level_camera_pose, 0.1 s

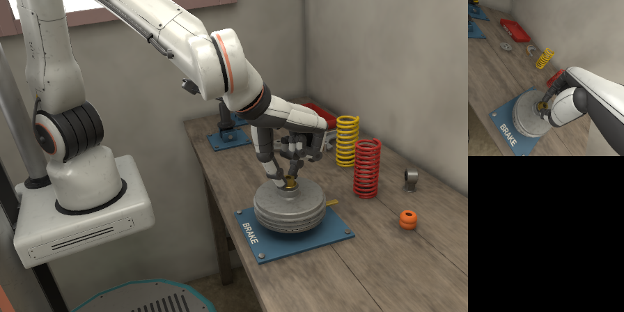R 61 375 621, 3 100 2, 78 -3 63, 5, tips 17 49 176, 23 87 176, 9 64 88, -14 60 80, -31 60 72. Base. Camera 497, -5 46 89, 99 11 0
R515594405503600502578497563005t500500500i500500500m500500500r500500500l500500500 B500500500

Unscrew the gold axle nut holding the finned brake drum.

R516594405502600504542496591000t500515495i501491497l501500500
